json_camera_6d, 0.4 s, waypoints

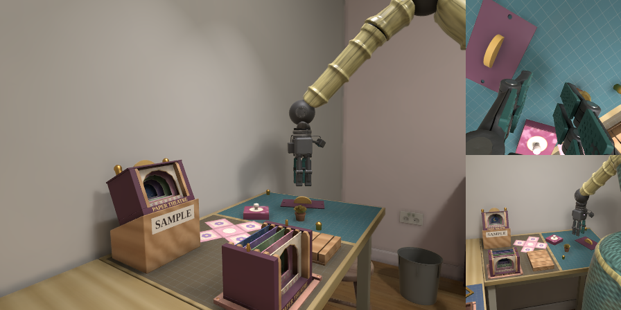R 241 85 1004, 3 99 10, -6 10 -99, 40. Camera 317, -3 -99 -11
{"arm": {"position": [0.241, 0.085, 1.004], "rotation": [0.997, -0.021, -0.067, -0.065, 0.103, -0.993], "gripper": 0.040}}

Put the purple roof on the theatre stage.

{"arm": {"position": [0.271, 0.105, 1.106], "rotation": [0.964, 0.004, -0.266, -0.265, 0.110, -0.958], "gripper": 0.040}}
